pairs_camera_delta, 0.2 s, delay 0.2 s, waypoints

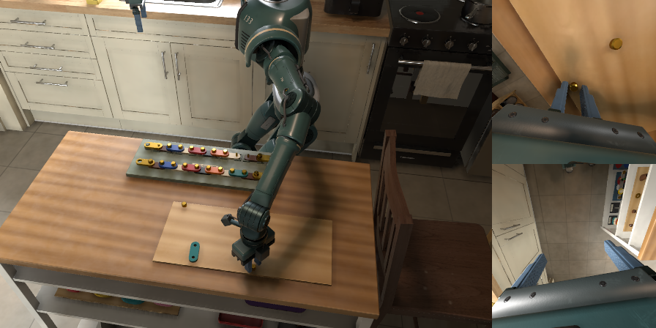R -406 -556 1658, 0 71 71, 5 70 -71, 110. L 19 273 1162, 0 71 70, 75 -46 47, 24. Base. Camera 1043, 0 -71 -71

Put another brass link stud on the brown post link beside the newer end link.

R: position x=+0 y=+0 z=+0 | L: position x=-1 y=+5 z=+4 rotation rx=+0.1 ry=-0.2 rz=-0.2 | base forward=+1 left=+0 turn_left=+0.0
